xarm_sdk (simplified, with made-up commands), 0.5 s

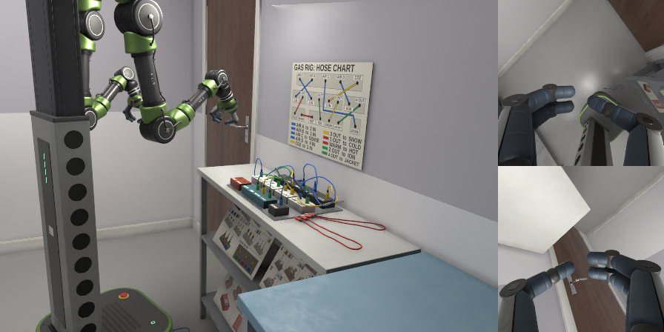R 545 -111 1096, 27 58 -77, -60 72 34, 16, tips 0 -17 130, 12 16 130, -12 16 131. L 358 341 1058, 11 33 -94, 48 -84 -24, 16, tips 0 17 130, 12 -16 131, -12 -16 130. Base. Camera -594 -1443 1334, 68 69 -24, 72 -70 3
right.set_servo_cartesian([545.1, -110.7, 1095.7, 156.3, 32.9, -153.6])
right.set_gripper_position(108)
right.move_thumb(0.0, -17.0, 129.8)
right.move_index(11.5, 16.1, 130.5)
right.move_middle(-11.5, 16.1, 131.0)
left.set_servo_cartesian([358.2, 341.1, 1057.9, -165.6, -14.4, 26.3])
left.set_gripper_position(108)
left.move_thumb(0.0, 17.1, 129.8)
left.move_index(11.5, -16.0, 130.7)
left.move_middle(-11.5, -16.1, 130.5)
base.move(0.0, 0.0, 0.0)

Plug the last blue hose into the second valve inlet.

right.set_servo_cartesian([541.9, -112.5, 1082.7, 156.6, 32.5, -153.5])
right.set_gripper_position(106)
right.move_thumb(0.0, -17.1, 129.7)
right.move_index(11.5, 16.2, 130.4)
right.move_middle(-11.5, 16.2, 130.9)
left.set_servo_cartesian([358.3, 341.4, 1057.7, -165.6, -14.4, 26.3])
left.set_gripper_position(109)
left.move_thumb(0.0, 17.6, 130.0)
left.move_index(11.5, -15.5, 131.1)
left.move_middle(-11.5, -15.3, 130.9)
